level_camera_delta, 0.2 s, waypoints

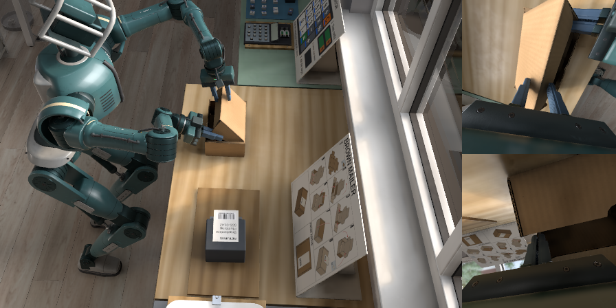R -18 1325 1232, 93 36 -4, 5 -2 100, 2. L -8 1256 1357, 19 98 0, -98 19 4, 35. Base. Camera 1417, 1 75 66, 100 -2 0

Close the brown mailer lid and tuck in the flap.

R499499499500499500512 L502503500501500499497
